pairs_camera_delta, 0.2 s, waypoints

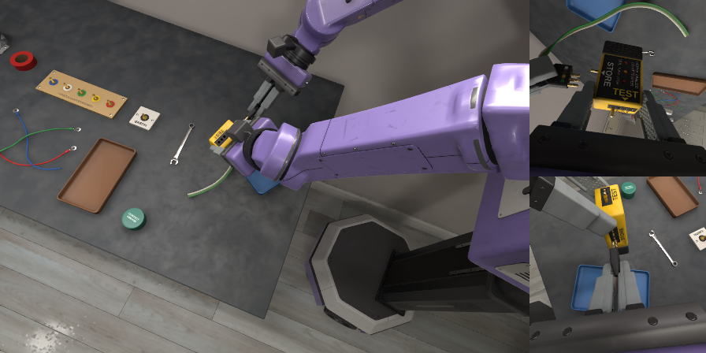R -15 -145 610, -58 68 46, -74 -67 6, 9. L -70 -74 566, -50 -23 83, -65 73 -20, 60. Camera 705, 9 -41 -91

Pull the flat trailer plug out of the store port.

R: position x=+7 y=-17 z=-28 rotation rx=-2.4 ry=+4.1 rz=+4.3 grip=-9 | L: position x=-2 y=+7 z=+3 rotation rx=+4.6 ry=+1.7 rz=-6.0 grip=-10
